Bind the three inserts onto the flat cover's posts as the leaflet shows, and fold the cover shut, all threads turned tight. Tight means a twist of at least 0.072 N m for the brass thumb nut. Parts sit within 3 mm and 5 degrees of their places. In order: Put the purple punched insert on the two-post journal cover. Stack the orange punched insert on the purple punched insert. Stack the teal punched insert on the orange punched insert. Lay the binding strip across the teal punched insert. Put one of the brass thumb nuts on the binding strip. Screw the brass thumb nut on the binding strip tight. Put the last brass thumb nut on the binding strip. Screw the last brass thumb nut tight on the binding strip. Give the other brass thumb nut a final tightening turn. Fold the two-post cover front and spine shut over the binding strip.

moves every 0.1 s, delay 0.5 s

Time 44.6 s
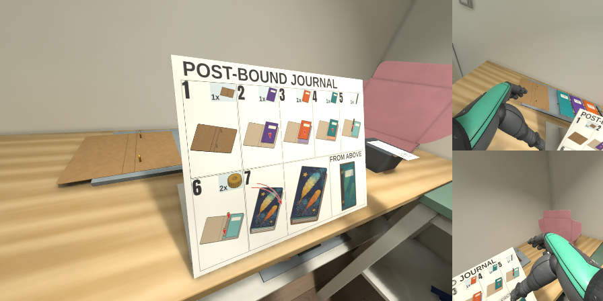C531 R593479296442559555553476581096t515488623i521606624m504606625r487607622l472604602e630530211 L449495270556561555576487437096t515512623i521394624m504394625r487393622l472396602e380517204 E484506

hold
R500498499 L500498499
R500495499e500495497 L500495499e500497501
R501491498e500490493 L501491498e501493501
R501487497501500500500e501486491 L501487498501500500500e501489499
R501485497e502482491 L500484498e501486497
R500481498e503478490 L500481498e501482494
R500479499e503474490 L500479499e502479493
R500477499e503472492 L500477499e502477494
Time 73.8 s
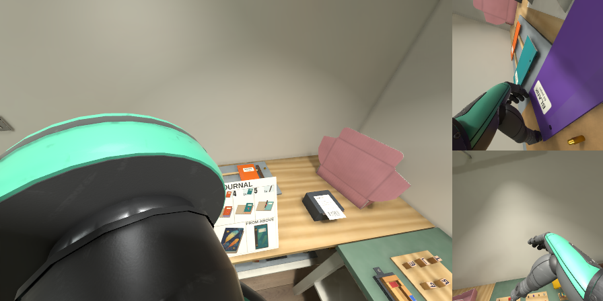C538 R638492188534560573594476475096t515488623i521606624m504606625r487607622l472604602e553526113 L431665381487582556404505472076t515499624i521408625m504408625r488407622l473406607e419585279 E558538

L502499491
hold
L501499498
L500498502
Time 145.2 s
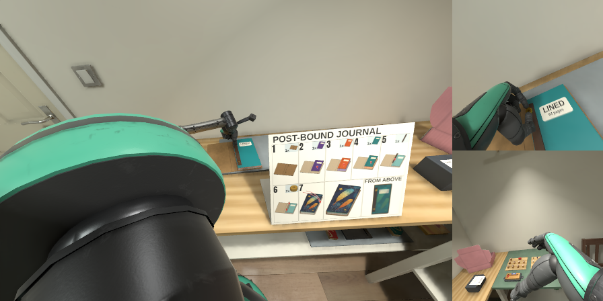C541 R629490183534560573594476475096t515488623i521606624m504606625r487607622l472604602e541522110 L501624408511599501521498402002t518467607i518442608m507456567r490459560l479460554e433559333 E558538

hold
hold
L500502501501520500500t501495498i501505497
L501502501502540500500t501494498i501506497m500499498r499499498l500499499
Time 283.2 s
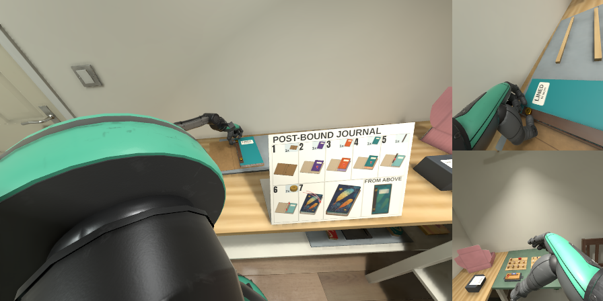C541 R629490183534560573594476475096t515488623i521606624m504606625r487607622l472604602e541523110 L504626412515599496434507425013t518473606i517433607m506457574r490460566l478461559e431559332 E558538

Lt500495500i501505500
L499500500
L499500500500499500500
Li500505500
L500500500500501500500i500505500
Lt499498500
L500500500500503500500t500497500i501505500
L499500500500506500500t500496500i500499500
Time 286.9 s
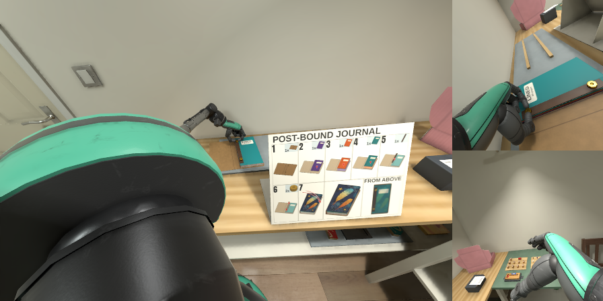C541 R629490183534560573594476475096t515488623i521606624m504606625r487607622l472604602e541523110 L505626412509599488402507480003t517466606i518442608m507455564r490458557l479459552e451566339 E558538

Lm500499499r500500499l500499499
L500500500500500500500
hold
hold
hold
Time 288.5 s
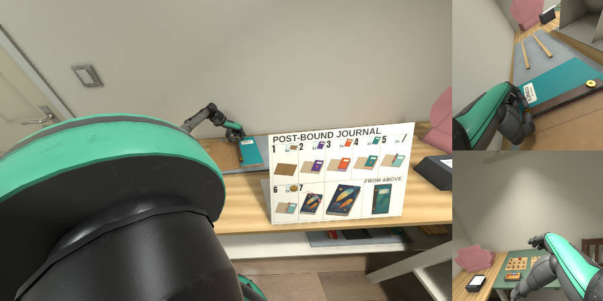C541 R629490183534560573594476475096t515488623i521606624m504606625r487607622l472604602e541523110 L505626412509599487402507481005t517468607i518441609m507454563r490457556l478458551e451566339 E558538

L499500501500498500500m500500504r500500502l500500502
L498500503500495500500m500500503r500500502
L498500503501488500500r500500502l501500502
L498500502501477500500r500500502e470505486
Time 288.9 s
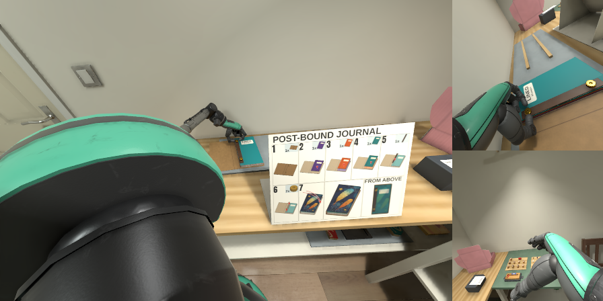C541 R629490183534560573594476475096t515488623i521606624m504606625r487607622l472604602e541523110 L505626412509599487402507481010t517471607i517435608m507456567r490459559l478460553e451566339 E558538

L498500500500470500500r500500502l500500502e468511480
L498499499500475499500r500500502
L499500499500484499500
L501501500500492500500
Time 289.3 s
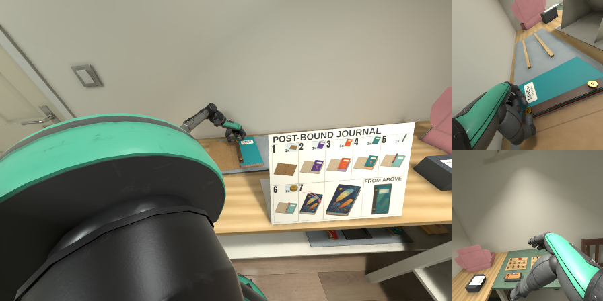C541 R629490183534560573594476475096t515488623i521606624m504606625r487607622l472604602e541523110 L504626412510599488403507475009t517471606i518435608m507457573r490459563l478460557e448566337 E558538

L501501501500497500500r500500501l501501501
L500500500
hold
Lt500499500i500501500
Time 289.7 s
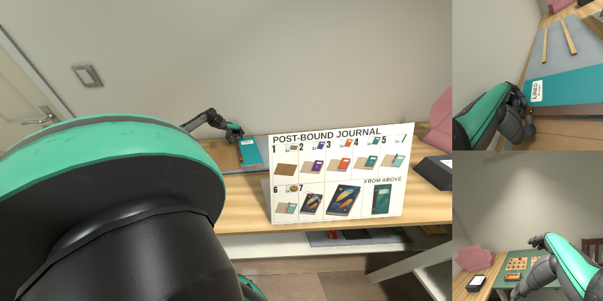C541 R629490183534560573594476475096t515488623i521606624m504606625r487607622l472604602e541523110 L504626413513599492417507445009t517471606i518435608m507457574r490459565l478460559e439569332 E558538

L501500499t501495500i501505500
L502500499
Lt500496500i500505500
Lt500501500i500505500
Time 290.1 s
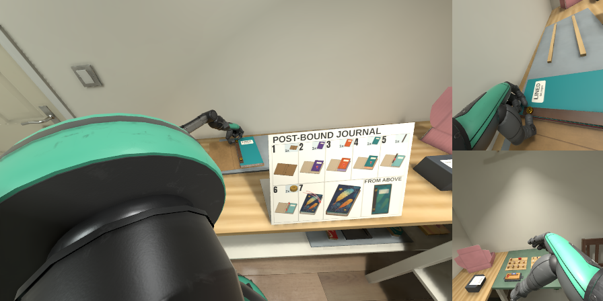C541 R629490183534560573594476475096t515488623i521606624m504606625r487607622l472604602e541523110 L504626413514599493421507439009t517471606i518435608m507457574r490460566l479461560e437569331 E558538

Lt500503500i500505500
Lt500501499i500501499
Lt501497498i501503497m500500499r500500498l500499499
L500501499t501495498i501504497m500500498l500499498
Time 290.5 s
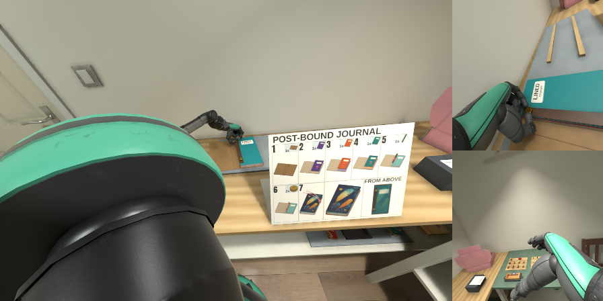C541 R629490183534560573594476475096t515488623i521606624m504606625r487607622l472604602e541523110 L504627412514599493421507439004t518467606i518440608m507457574r490460566l479461560e437569331 E558538

L500501499500501500500t500496499m500500497r500500497
L500501500500502500500l500500498
L500502500500504500500
L501502500500507500500
L501502500500508500500
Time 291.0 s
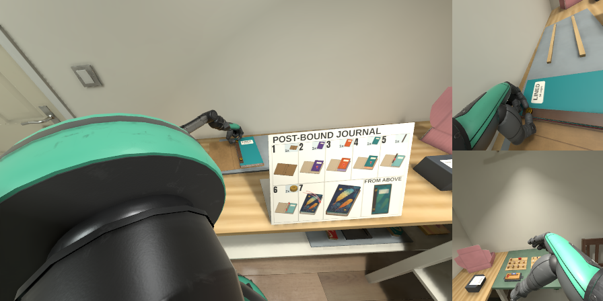C541 R629490183534560573594476475096t515488623i521606624m504606625r487607622l472604602e541523110 L504626412514599493421507439003t518468606i519442607m507457573r490460565l479461559e437569331 E558538

L501501500500508500500
L500501499500508500500
L501502499500507500500
L501502499500505501500
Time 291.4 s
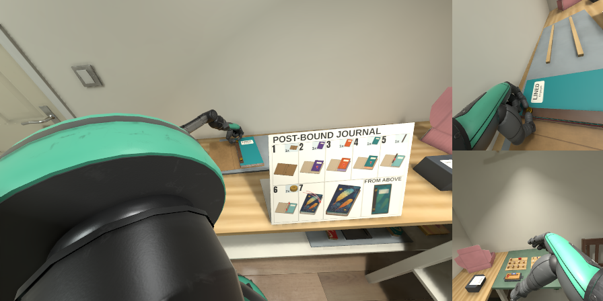C541 R629490183534560573594476475096t515488623i521606624m504606625r487607622l472604602e541523110 L504626413514599493418507443002t518467606i518442608m507457571r490460563l478460557e439569332 E558538

hold
hold
hold
hold
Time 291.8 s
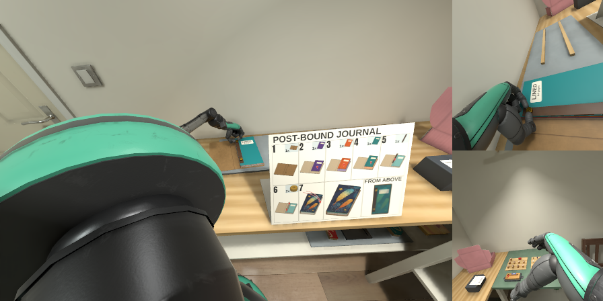C541 R629490183534560573594476475096t515488623i521606624m504606625r487607622l472604602e541523110 L504626413513599492413507451002t518467606i518442608m507457571r490460563l478461557e441569333 E558538

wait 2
L500501500500501500500
L500502500500504500500
L500502500500507500500
L501502500500508500500
L501502499500508500500
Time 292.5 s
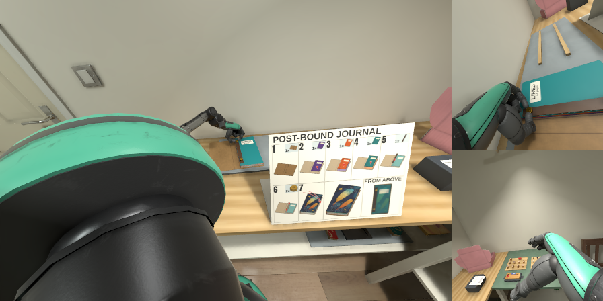C541 R629490183534560573594476475096t515488623i521606624m504606625r487607622l472604602e541523110 L505626413512599491411507455002t518467606i518442607m507457571r490460563l478461557e443569333 E558538

L501502499500508500500
L500502500500507500500t499496498i501505498m500500499r500499499l500500499
L500502500
Lt498495497i501507497m500500498r500499498
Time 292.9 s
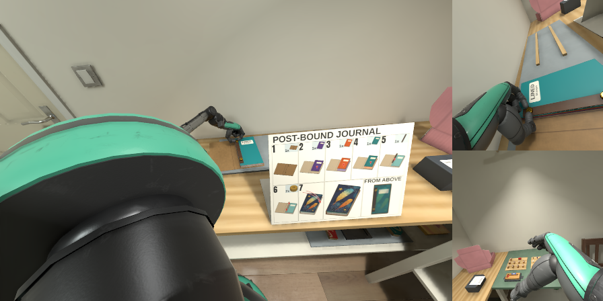C541 R629490183534560573594476475096t515488623i521606624m504606625r487607622l472604602e541523110 L505626413512599490408507462002t519467606i518442607m507457571r490460563l478461557e445569335 E558538

hold
Lt498494497i501508497l501499499
Lt499493496m500500499r500500499
Lt499492496i502509496l500499499
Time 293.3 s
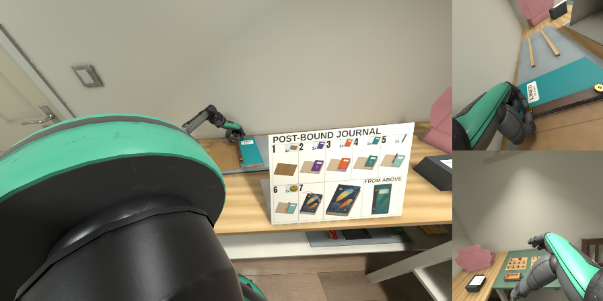C541 R629490183534560573594476475096t515488623i521606624m504606625r487607622l472604602e541523110 L505626413511599489405508471002t519467606i518442607m507457570r490459562l478460556e449569336 E558538

hold
L500503499t499491495i502510495m500499499r500500499l500500499
hold
Lt499490494i502511494m500499498r500500498l501500499
hold
L500503499499501501500t499488493i502512493l500500499
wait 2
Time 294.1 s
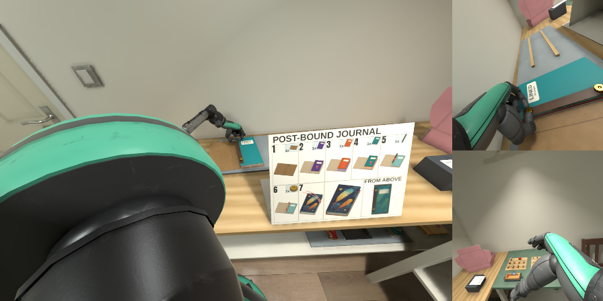C541 R629490183534560573594476475096t515488623i521606624m504606625r487607622l472604602e541523110 L505626413511599489405508471002t519467606i519442608m507456568r490459560l478459555e449569336 E558538

Lt499487492i501514492m500500499r499499499l500499499
L500503500500501500500
L500503499500504500500t499486492i501515492m500500498r500499498
L500503499500507500500t500485491i499515491l500500499
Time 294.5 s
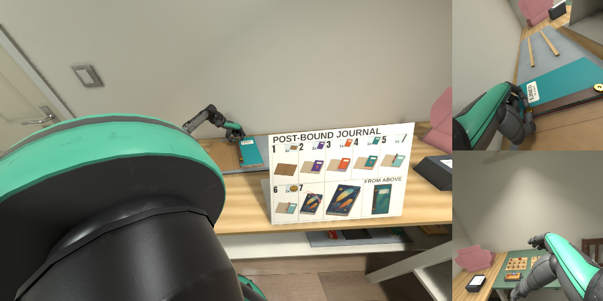C541 R629490183534560573594476475096t515488623i521606624m504606625r487607622l472604602e541523110 L505626413511599489405507471003t519467606i520442608m507455566r490459559l479460553e449569336 E558538

L501503499500508500500
L500503500500507500500
hold
hold
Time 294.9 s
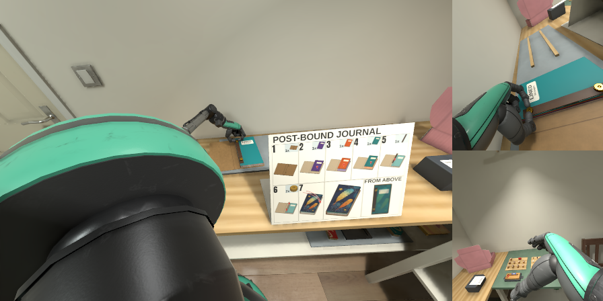C541 R629490183534560573594476475096t515488623i521606624m504606625r487607622l472604602e541523110 L505626413511599489404507473002t519466606i522442608m507455565r490458558l478459552e450569337 E558538

L500503500
Lt501484490i502516490m500499499r499499499l500499499
hold
L500500501
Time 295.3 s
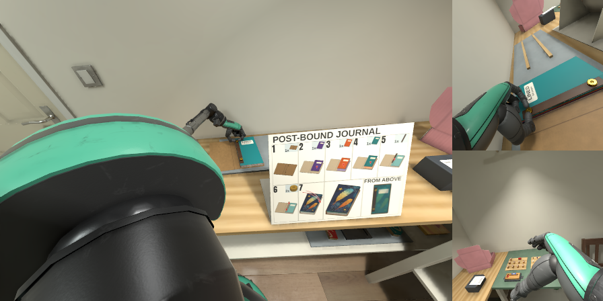C541 R629490183534560573594476475096t515488623i521606624m504606625r487607622l472604602e541523110 L505626413510599487402508482003t518466606i519442608m507455564r490458557l478459552e454568339 E558538

hold
hold
hold
L500500500
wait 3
Lt502486493i502514492
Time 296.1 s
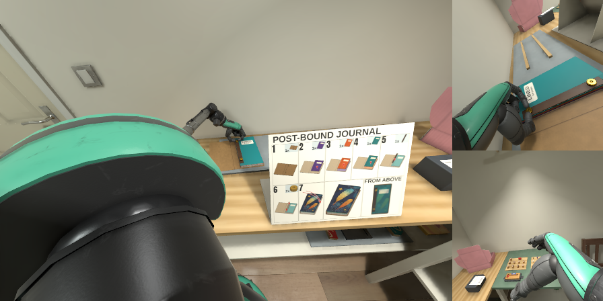C541 R629490183534560573594476475096t515488623i521606624m504606625r487607622l472604602e541523110 L505626412510599487402507482003t518466606i519442608m507454563r489457556l478458551e454568339 E558538

Lt501494497i501506497
Lt500501500i501500500
Li501499500
Lt500503500i500498500
Lt500503501i500497500
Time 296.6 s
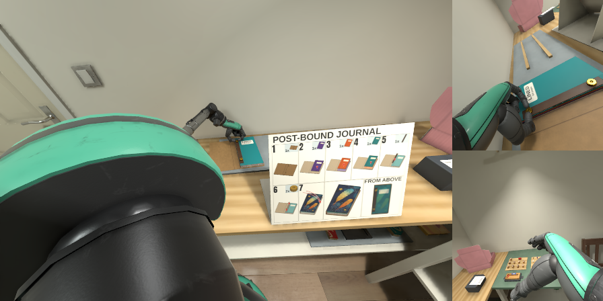C541 R629490183534560573594476475096t515488623i521606624m504606625r487607622l472604602e541523110 L505626412510599487402507482003t517466606i519442608m507454563r489457556l478458551e454568339 E558538

Lt500504500i500495500m500500501
Lt500502500i499495500m500501505r500502504l501502503
Lm500502507r500501503l501503504
Lm500502508r500502507l501501504
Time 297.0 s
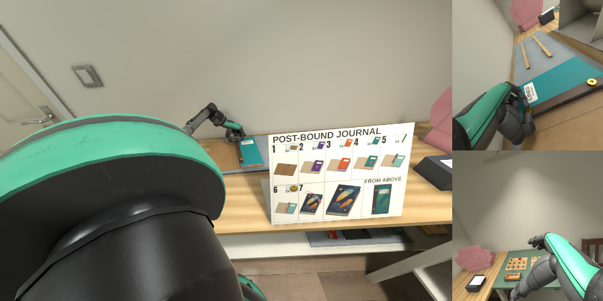C541 R629490183534560573594476475096t515488623i521606624m504606625r487607622l472604602e541523110 L505626412510599487402507482005t517468606i519441608m507454563r489457556l478458551e454568339 E558538

Li499500500m499500505r500500504l501502503
L499500500500498500500m499500504r500500504l501502503
L499500500500495501500r500500502l501501503
L499500499500485501500r500500502e479511487
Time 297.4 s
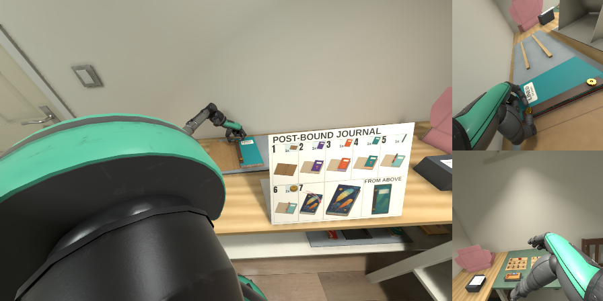C541 R629490183534560573594476475096t515488623i521606624m504606625r487607622l472604602e541523110 L505626412510599487402507482010t517471607i519436608m507456567r490458558l478460553e454568339 E558538

L499500499500473501500r500500502e470521477
L498499499500466500500l500500501e469522473
L498499499500461499500m500500501r500501501l500500501e475522471
L498499499500457499500r500501501l500500501e480519473
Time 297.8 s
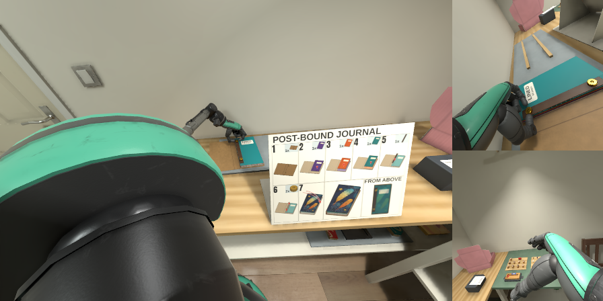C541 R629490183534560573594476475096t515488623i521606624m504606625r487607622l472604602e541523110 L505626412509599488403507479010t518471607i518435608m506456573r490459563l479462557e452568338 E558538

L499501498500455500500
L500501498500454500500e500520481
L500500498500452500500
L500501498500449500500
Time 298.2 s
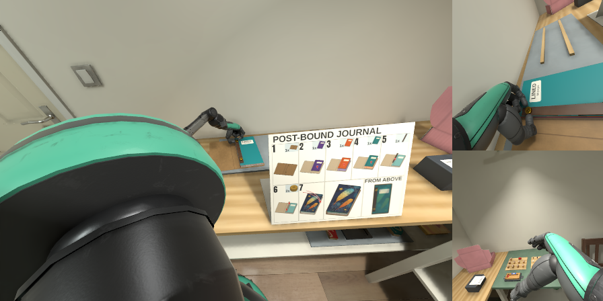C541 R629490183534560573594476475096t515488623i521606624m504606625r487607622l472604602e541523110 L504626412513599493422506437010t518471607i518435608m506457574r490459565l479461559e441577327 E558538

L501501498500445501500
L502501498500442501500
L503500498500442501500
L504501498499456501500
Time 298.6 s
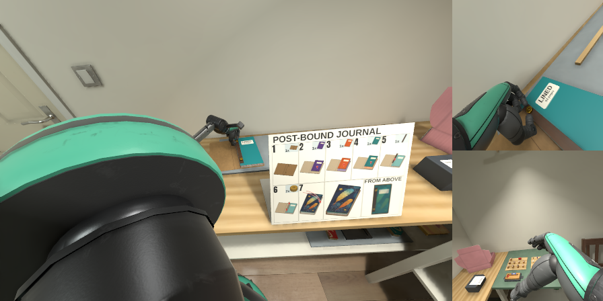C541 R629490183534560573594476475096t515488623i521606624m504606625r487607622l472604602e541523110 L503626412515599503479506402010t518471607i518435608m506457574r490460566l479461559e440585319 E558538

L503502498499475501500
L501502498499490501500
L500501499499497501500
hold
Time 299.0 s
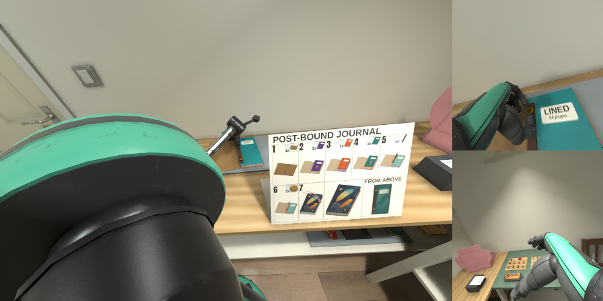C541 R629490183534560573594476475096t515488623i521606624m504606625r487607622l472604602e541523110 L503626412510599514549507413010t518471607i518435608m506457574r490460566l479461559e453592317 E558538

hold
Lt500499500i500502499
L501501500t500495500i501506499
L501501501500499500500
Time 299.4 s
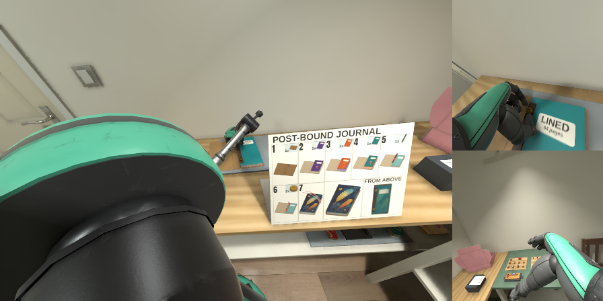C541 R629490183534560573594476475096t515488623i521606624m504606625r487607622l472604602e541523110 L503626411504599516574507434009t518471606i518435608m506457574r490460566l479461559e467593320 E558538

Li500505500
Lt500501500i500505500
L500501501500501500500t500499499i500503498m500500499
Lt501492496i502509495m500500497r500500497l500499498
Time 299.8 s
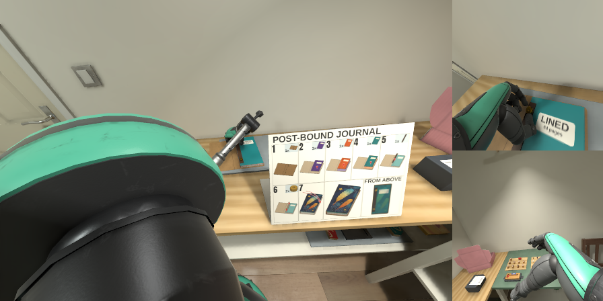C541 R629490183534560573594476475096t515488623i521606624m504606625r487607622l472604602e541523110 L503626411504599515574507434008t517470606i518436608m506457574r490460566l479461559e468593320 E558538

L500501500500504500500t502486492i503513491l501500497
L500502500500507501500t502485492i503514492m500500497r500500497l501499497
L500502501500510501500t502483491i503516491m500500497r500500497l501499498
L500502501500511500500m500500497l501499498
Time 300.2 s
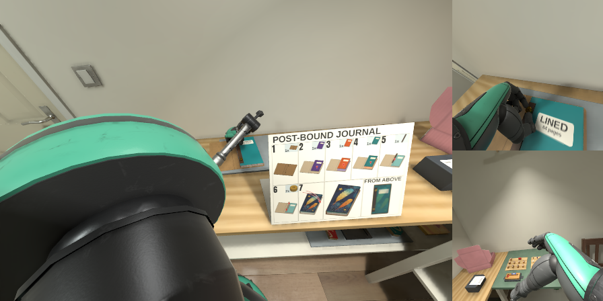C541 R629490183534560573594476475096t515488623i521606624m504606625r487607622l472604602e541523110 L504626412504599515575507434003t517467606i518442608m506457574r490460566l479461559e469592321 E558538

L500502501500512500500m500500497r500500497l500500498
L500502502500512500500m500500497r500500497l500500498
L500502502500512500500
L501503501500512500500i503516490m500500497r500499497l500499498
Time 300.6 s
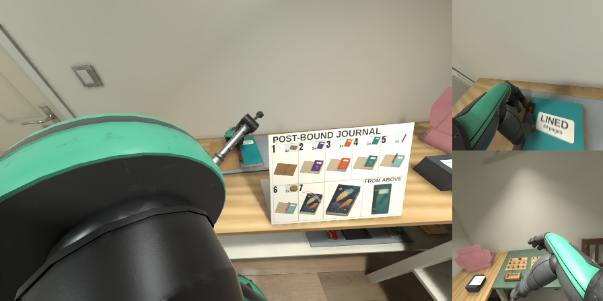C541 R629490183534560573594476475096t515488623i521606624m504606625r487607622l472604602e541523110 L504627412504599515568508427002t518466606i518442607m506457570r490460562l479460556e466593320 E558538

L501502501500512500500
L501502501500513500500
L501502501500513500500m500499498r500499499l500499499
L501502501499512500500
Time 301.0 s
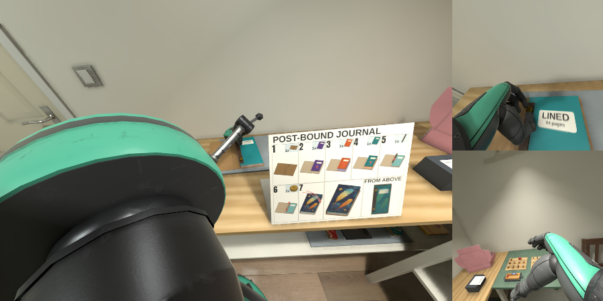C541 R629490183534560573594476475096t515488623i521606624m504606625r487607622l472604602e541523110 L504627412507599514557508418002t519467606i519442608m506457567r490460559l479460554e462593319 E558538

L501502501499512500500
L501502501500513500500t498484490m500499499r500499499l500500499
L501502501500513500500
L501502501500512500500
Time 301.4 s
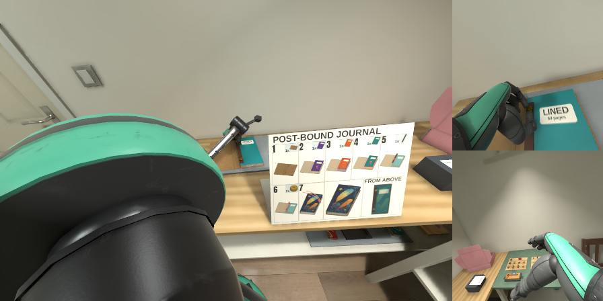C541 R629490183534560573594476475096t515488623i521606624m504606625r487607622l472604602e541523110 L504627412509599513539508408002t521466606i518442608m506456564r490459557l478459552e455593318 E558538

L501502501500512500500
L501502501500513500500
L501502501500513500500
L501502501500512500500
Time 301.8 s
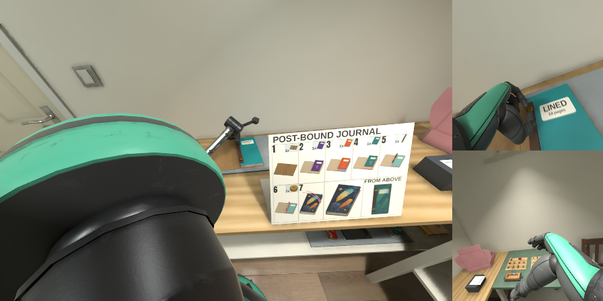C541 R629490183534560573594476475096t515488623i521606624m504606625r487607622l472604602e541523110 L504627412511599510525507403002t521466606i518442608m506455563r490458556l478458551e452592317 E558538

L501502501500512500500
L501502501500512500500t496484490
L501502500500509500500
L501502500
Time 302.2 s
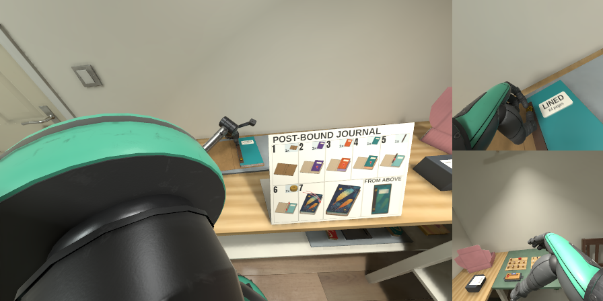C541 R629490183534560573594476475096t515488623i521606624m504606625r487607622l472604602e541523110 L504627412513599508506507400003t521466606i518442608m506455562r490457556l478458551e447590317 E558538

L502503500500502500500
hold
L501502500t499486492i503515491
Lt499493497i501507497
